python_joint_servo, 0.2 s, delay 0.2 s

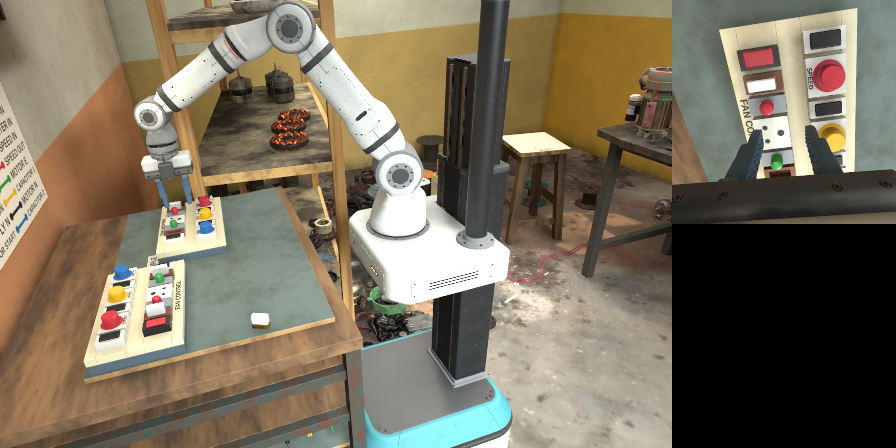R joints 16 28 93 0 59 78, 594 -158 107, -1 0 -100, -100 8 1, 45. Torso joints 434. Base. Camera 485 962 566, -23 -85 -47, -95 30 -7
arm.servo_j([0.287, 0.491, 1.622, -0.005, 1.035, 1.362])
arm.gripper.move(0.045)
torso.move(0.434)
base.move(0.000, 0.000, 0.000)

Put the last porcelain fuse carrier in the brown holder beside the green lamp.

arm.servo_j([0.072, 0.367, 1.822, -0.006, 0.959, 1.685])
